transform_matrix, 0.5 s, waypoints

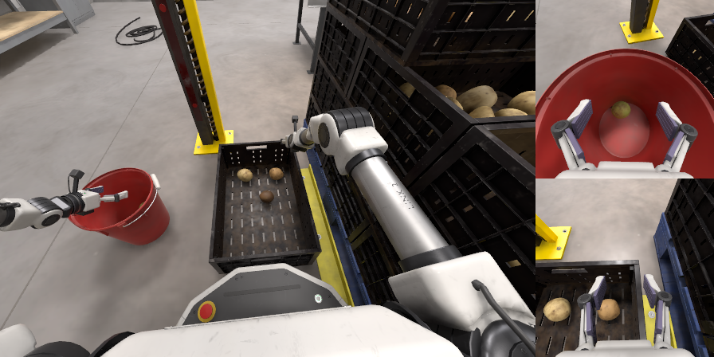R 834 -183 248, 76 0 -65, 0 -100 1, 60. L 593 543 261, 73 -24 -64, -31 -95 0, 96. Camera 129 -5 878, 61 -6 -79, -9 -100 0
right matrix: 0.646 0.004 0.764 0.834 0.007 -1.000 -0.001 -0.183 0.764 0.006 -0.646 0.248; gripper: 0.060
left matrix: 0.608 -0.308 0.732 0.593 -0.193 -0.951 -0.241 0.543 0.770 0.005 -0.637 0.261; gripper: 0.096

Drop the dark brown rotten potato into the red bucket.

right matrix: 0.646 0.004 0.764 0.834 0.006 -1.000 0.000 -0.183 0.764 0.004 -0.646 0.248
left matrix: 0.530 -0.470 0.706 0.624 -0.270 -0.883 -0.384 0.441 0.804 0.013 -0.595 0.309
